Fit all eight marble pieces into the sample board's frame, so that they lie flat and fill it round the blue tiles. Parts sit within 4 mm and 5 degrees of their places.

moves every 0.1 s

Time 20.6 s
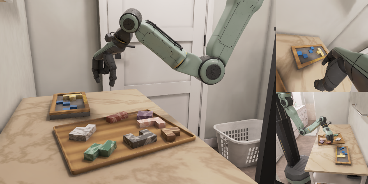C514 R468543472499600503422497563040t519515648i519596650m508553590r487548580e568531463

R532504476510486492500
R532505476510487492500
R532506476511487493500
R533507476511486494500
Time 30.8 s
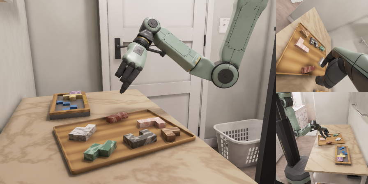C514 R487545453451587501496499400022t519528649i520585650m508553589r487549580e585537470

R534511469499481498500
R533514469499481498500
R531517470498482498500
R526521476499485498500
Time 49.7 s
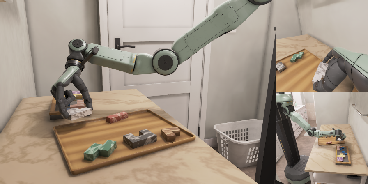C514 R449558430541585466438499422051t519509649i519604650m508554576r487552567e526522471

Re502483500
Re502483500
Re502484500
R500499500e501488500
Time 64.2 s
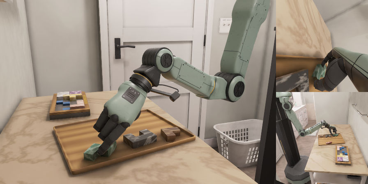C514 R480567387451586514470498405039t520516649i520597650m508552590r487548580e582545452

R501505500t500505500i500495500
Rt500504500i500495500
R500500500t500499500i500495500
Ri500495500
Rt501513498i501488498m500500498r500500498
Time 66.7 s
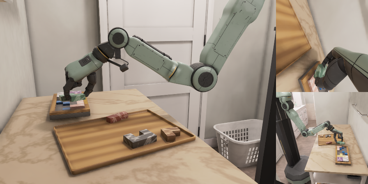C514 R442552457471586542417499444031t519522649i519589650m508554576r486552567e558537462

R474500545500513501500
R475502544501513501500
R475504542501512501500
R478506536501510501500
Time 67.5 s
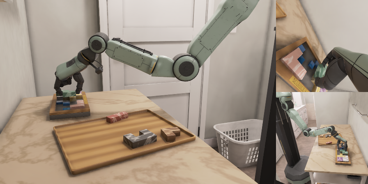C514 R425557486484586548404498471031t519522649i519589650m508554576r486552567e545529469

hold
R500500499
hold
hold
hold
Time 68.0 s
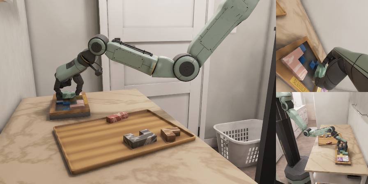C514 R425558486483586549404498471031t519522649i519589650m508554576r486552567e546529469

R500500499501500500500
R500502500
R500503500
R500504500
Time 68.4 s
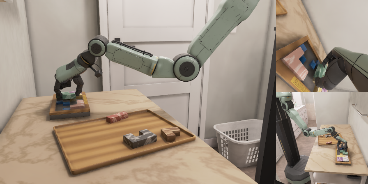C514 R425559486483585549404499471031t519522649i519589650m508554576r486552567e546529469

R500504500
R501503501
R502502502
R501502501
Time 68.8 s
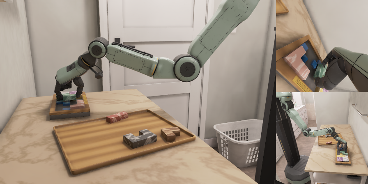C514 R425561487484585549404499471031t519522649i519589650m508554576r486552567e546529469

R500503500
R500503500
R500504500
hold
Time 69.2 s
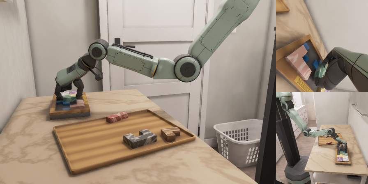C514 R425563487484585549404499471031t519522649i519589650m508554576r486552567e547530469

hold
hold
Rt501520496i503481496
R500499500t500499500i500499500
R500498500i500501500
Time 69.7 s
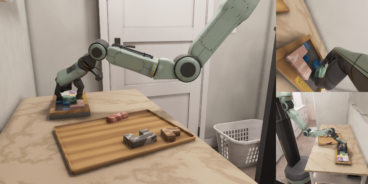C514 R425563487483585549404499471032t519521649i520589650m508554576r486552567e547530469

hold
R500498500t500501500i500501500
R500497500t500500499
R500490500t500495500i500504500m500499502r500499502
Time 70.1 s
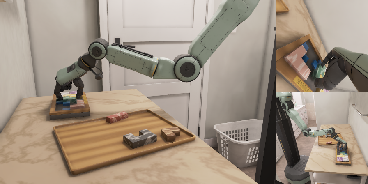C514 R425562487483585549404498471033t519520649i520591650m508554576r486552567e546529469

R501481499499501500500t500495500i500505500m500499507r500498506
R505473495496504499500t500497500i500504500m500498509
R511470490493507498500m500499509r501499507
R516475487491510498500t500501500m500500507r501499506
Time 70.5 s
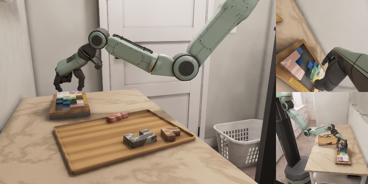C514 R427553485486587546403498474039t519516648i520595650m508552583r486550573e545528468

R518482485489513498500t500503500i500498500m499501505r501499506
R519488484488513498500t500506500i500495500r500499504
R520491484487513498500t500509500i500492500m500500501
R521494484487513498500t500501500i500499500
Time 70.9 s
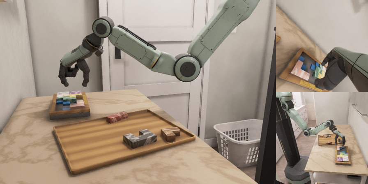C514 R437545477496595530400497495032t519521648i520591650m508553589r487548580e546529467

R521495484488513499500t501509499i501491499m500500499r500500498
R520497484488513500500t500499500i500499500m500500501r499500500
R520498484487513501500t500503500i500496500r500500501
R521499484487513501500m500500501r500500501
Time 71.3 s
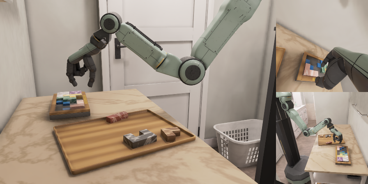C514 R446544469499599512401497515026t520524648i520587650m508552590r486548580e550532465

R522500484488513502500t501515497i502485497m500500497r500500498
R522501484489513503500t500500501i499500500m500501500r500500499
R521502484489513503500t500498501i499501501
R522503483488513504500t499495502m500500502r500500501
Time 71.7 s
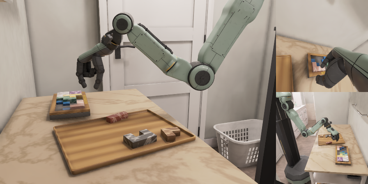C514 R455544461494600495407497535021t520528649i520584650m508553589r486548579e559537463

R522504484488513505500t500499500
R522505484489512505500
R522507483490512505500
R522509483490513506500
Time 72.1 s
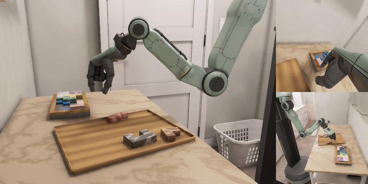C514 R465546453483596480416497554022t520527649i520585650m508552590r486548579e572543462

R522510483490513507500
R522513484491512507500
R521516484491511507500
R518520486493509507500
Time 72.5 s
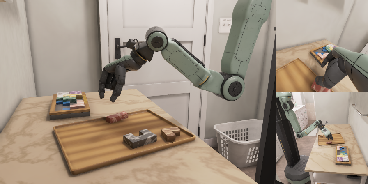C514 R474551445468590471428497569022t520527649i520585650m508552590r486548579e588547462

R514523490495507505500
R508522494497504503500
R502517498
R500510500
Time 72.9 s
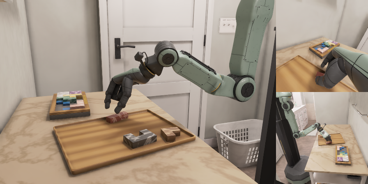C514 R477560442461587469433496574022t520527649i520585650m508552590r486548579e598548464

hold
hold
hold
R500504500
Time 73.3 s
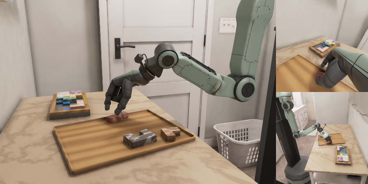C514 R477561442461587469433496574022t520527649i520585650m508552590r486548579e598548465

R500509499500501500500
R500512499
R500511499
R503506498
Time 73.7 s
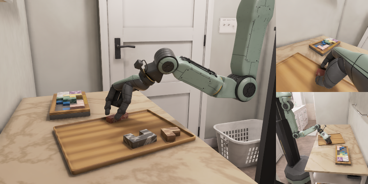C514 R477566442461587469434496575022t520527649i520585650m508552590r486548579e599548465

R506502495
R506501493
R506500493
R505500494
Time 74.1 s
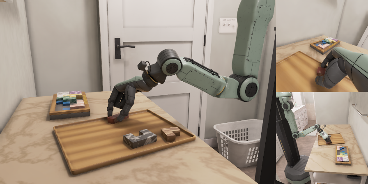C514 R480566439461587469434496575022t520527649i520585650m508552590r486548579e601549465

R503500496
Ri500499499
hold
hold
hold
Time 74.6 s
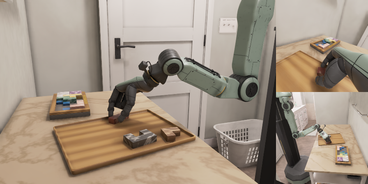C514 R481566438461587469434496575022t520527649i520584650m508552590r486548579e601549465

R499500502500495500500
R497500504500491500500
R497499506500489500500
R497500505500490500500t500501500
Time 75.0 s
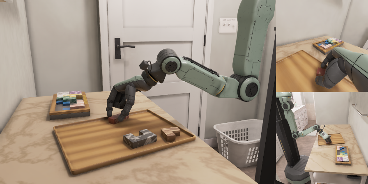C514 R480566439465587465425496567022t520527649i520584649m508552590r486548579e602549466

R498504503499494500500t500505500i500497500
R500508501
R501506500500500500500t500504500
Rt500504500i501497500
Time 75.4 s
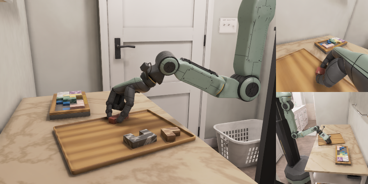C514 R480568440467587463422497562016t520532649i520582650m508552590r486548579e604549466

hold
Rt499504500i500497500
Rt500503500i500497500
Rt500501500
Rt500505499i500496499m500500499
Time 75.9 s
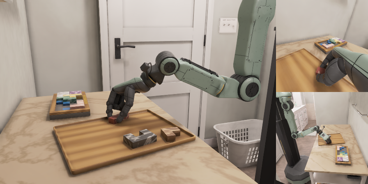C514 R480568440467587463422497562011t520535649i521579650m508552590r486548579e604549466

R499498501t502519494i503482495m500500497r500500497
R498490502500499500500t503532488i505470489m500499496r500500496
R496482504500497500500t504535485i506467486m500500496
R488479513500492500500t504535486i506466486m500500496r500500497
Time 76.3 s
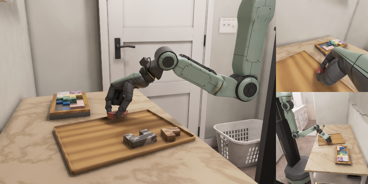C514 R479564441468587462421497561008t520538648i521577649m508552586r486548576e602549466

R478480523500487500500m500500496r500500497
R472482530500484500500m500500496r500500497
R471486532500482500500t504535485m500500496r500501497
R471489532500482500500m500500496r500501497
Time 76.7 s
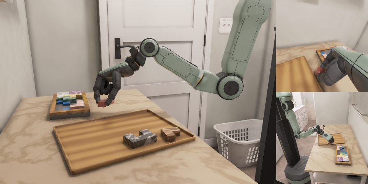C514 R466556454479587455407497537008t519538648i521577649m508552580r486549572e588547468

R471491532501482500500
R470492531501482500500m500501497r500501497
R470494531500483500500
R470496531500483501500
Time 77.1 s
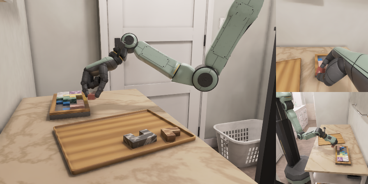C514 R454554468493587451401498510008t519538648i521577650m508553577r486550569e568541476

R471497531500483501500t505534486m500501498r500502499
R473498528500484500500
R476500526501485500500
R478502523501487501500
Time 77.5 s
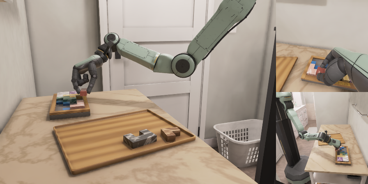C514 R443553480505587450401497485008t519538648i521577650m508554575r486552568e549529487

R481505520500489501500
R485508515500492500500
R490511510501495500500
R495510505
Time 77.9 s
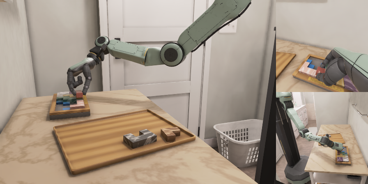C514 R437558486511586451404497473008t519538648i521577650m508554575r486552568e538518494

R499505502501500501500
hold
hold
R501500499503501501500
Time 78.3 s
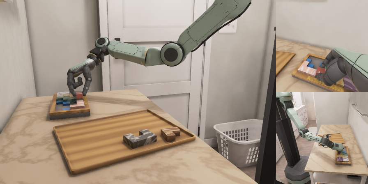C514 R437558486510587452404497474008t519538648i521577650m508554575r486552568e538518494

R502500499505501501500
R502500499504500501500
hold
R500501500
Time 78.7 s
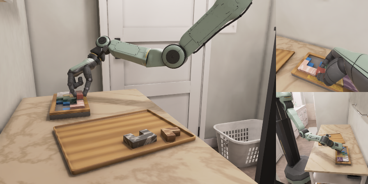C514 R437559486509589456404497474008t519538648i521577650m508554575r486552568e540520493

R500502501
R500503500
R500503500
R500502500
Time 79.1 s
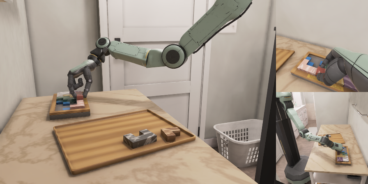C514 R437560486509589456404497474008t519538648i521577650m508554575r486552568e540520493

hold
hold
R500501499499501501500
R500502499499502501500
R500503499
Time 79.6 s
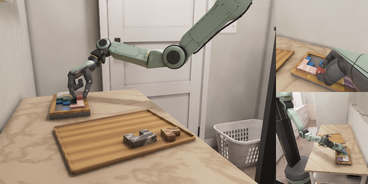C514 R437561486508589455403496475008t519538648i521577650m508554575r486552568e541521493

R500503500
R500504500
R500504500
R501502500
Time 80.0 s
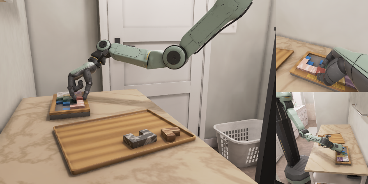C514 R437563486508589455403496476008t519538648i521577650m508554575r486552568e541521492

R501500501
hold
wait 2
Rt503518494i503482494
Rt499500500i500499500
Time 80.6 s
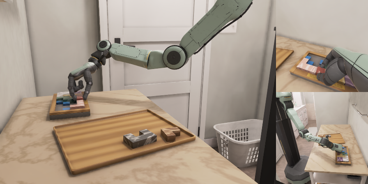C514 R437563486508589455403496476009t519538648i521577650m508554575r486552568e541521493

R500499500t500499500i500501500
hold
R501498500t500500499i500500499
R501497500i500499500
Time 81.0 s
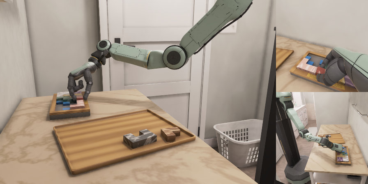C514 R437562486507589455403496476012t519536648i520580650m508554575r486552568e541521493

R501490499t500497500i499503500
R503483496500502500500t500491500i499507500m500499506r500498505
R509483489500505500500t500491501m500499507r500499506
R516486481499508500500t501494501i500503500m500500507r500499506
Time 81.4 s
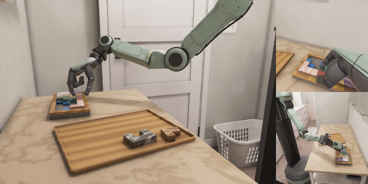C514 R439556484506589455402496479021t519529648i520586650m508553580r486550572e544524491

R519489476499509500500i500499500m499500507r500499506
R522491472499511500500m499500507r500498505
R524493469499513499500t500501500m500499505r500498505
R527495465499514499500m500500503
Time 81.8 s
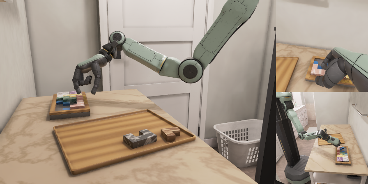C514 R448552472497589454400495497023t520527649i520586650m508552588r486549578e557535481

R530496461499515500500
R533497458499516500500
R533498457499517499500m500500501
R532499458499517499500
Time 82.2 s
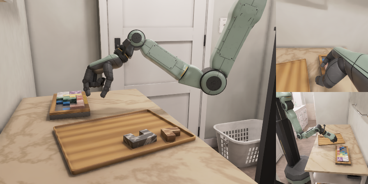C514 R462550454486588455403495522022t520528649i520585650m508552589r486548580e576544470

R532501458499517499500
R531501460500516499500
R529501462500515500500
R528502463499514500500
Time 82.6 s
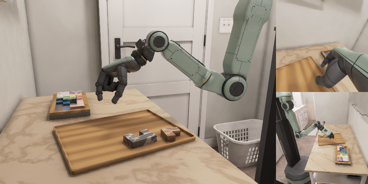C514 R475550437474588460412495547022t520528649i520585650m508552589r486548580e591547464

R527503465499513499500
R526503466499513499500
R525504467499513500500
R525505467499513500500
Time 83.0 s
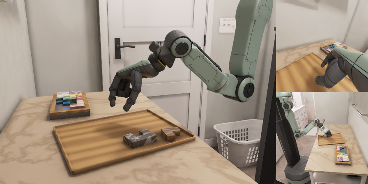C514 R487551422466587465424496564022t520528649i520585650m508552589r486548580e597548462

R525507465499513499500
R526508463499514499500
R526510464500514499500
R523513468500512498500
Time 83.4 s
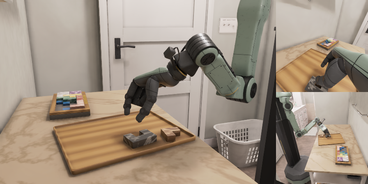C514 R497554409459587472438496578022t520528649i520585650m508552589r486548580e596548456

R517514475499509498500
R510515485500505499500
R505513493500502499500
R502507497
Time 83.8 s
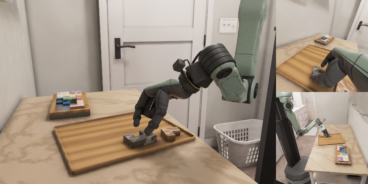C514 R503560400456587477448496585022t520528649i520585650m508552589r486548580e595547453

hold
R500501500500500499500
hold
R499501500
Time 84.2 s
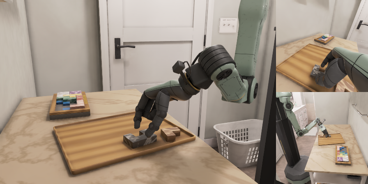C514 R504561399457587477448497585022t520528649i520585650m508552589r486548580e595547452

R499505500
R500510500
R500512500
R500512500t500503500i500499500
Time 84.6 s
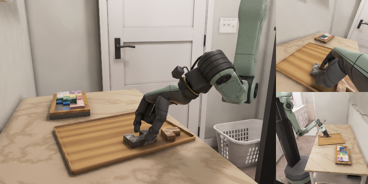C514 R503565399457587477448497585022t520528649i520585650m508552589r486548580e596547453

R500510500t500505500i500496500
R500508500t500505500
Rt500505500i500496500
Rt500504500i501496500
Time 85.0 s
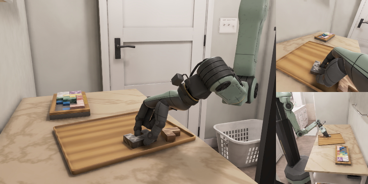C514 R503568399457587477448497585015t520533649i520582650m508552589r486548580e596547454

Rt500504500
Rt499504500i500496500
Rt500499500i500496501
Rt500502499i500499500
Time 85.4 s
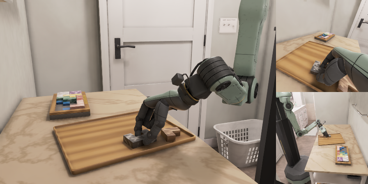C514 R503568399457587477448497585011t520535649i520579650m508552590r486548580e596547454

Rt501517495i502486496m500500498r500500498
R500498501t503531489i505473489m500499496r500500496
R498490503500501500500t504538485i506466485
R492483507t505536485m500500496r500500496
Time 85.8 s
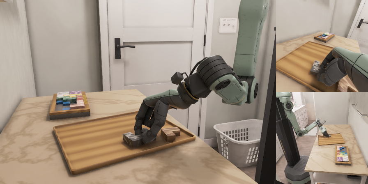C514 R503566400457587477448497586007t519538648i522577650m508552586r486548576e596547454

R483480516500502500500t505536485i505466485m500500496r500500497
R474481525500503500500t506536485m500500496r500500497
R468484531500503500500m500500496r500501497
R466487533500503500500
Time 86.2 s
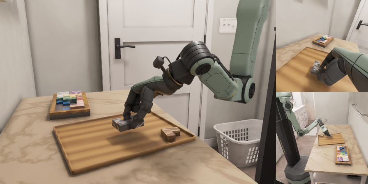C514 R492559410457587478451497587007t518538648i521577650m508552582r486549573e591547453

R465488533500504501500m500500496r500501497
R464490534501504501500
R465492534501504501500m500501497r500501497
R464492534500504501500
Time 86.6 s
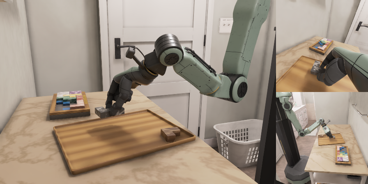C514 R476555425455587481456497590007t518538648i521577650m508552578r486550569e584545453

R464493534500504501500
R464494534501505501500t507536485m500501499r500502499
R464495534501505501500
R464496534500504500500
